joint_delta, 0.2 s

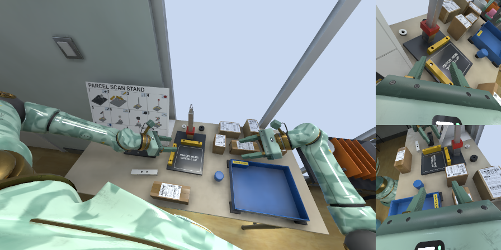R joints 40 24 -32 81 -124 107 -109, 468 -86 127, -21 79 -57, 97 25 -1, 65. L joints 76 73 -121 122 -30 -15 -71, 393 223 80, 55 -59 -59, -66 -74 13, 59. Torso joints 360. Base. Head 22 49. Camera 130 30 593, 60 25 -76, 38 -92 0

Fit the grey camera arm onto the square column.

R500500500499500500500500 L627519382480496612394503 B500500500 E499499
